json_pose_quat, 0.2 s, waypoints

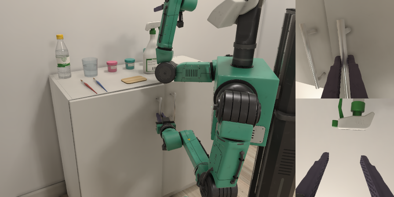R 393 -437 681, 59 -79 -17, 80 60 0, 60. L 357 -248 211, 40 -92 1, 92 40 0, 12. Camera 155 809 742, 22 -90 -38, -97 -24 0
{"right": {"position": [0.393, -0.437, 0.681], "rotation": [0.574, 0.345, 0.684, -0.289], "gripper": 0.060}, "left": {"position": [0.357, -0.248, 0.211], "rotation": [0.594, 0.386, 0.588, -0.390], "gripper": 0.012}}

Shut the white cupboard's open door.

{"right": {"position": [0.392, -0.437, 0.681], "rotation": [0.575, 0.344, 0.683, -0.289]}, "left": {"position": [0.365, -0.260, 0.207], "rotation": [0.590, 0.390, 0.592, -0.387], "gripper": 0.000}}
